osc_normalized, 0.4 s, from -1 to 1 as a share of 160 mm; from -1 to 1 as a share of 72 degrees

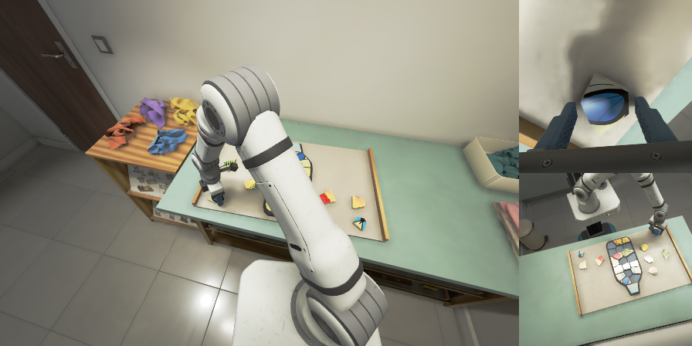R 420 365 35, 0 0 -100, -84 -54 0, 66. Base. Camera -1 157 739, 62 5 -79, 9 -100 0

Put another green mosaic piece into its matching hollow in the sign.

[0.002, 0.001, -0.037, 0.000, 0.000, 0.000, -0.19, 0.000, 0.000, 0.000]
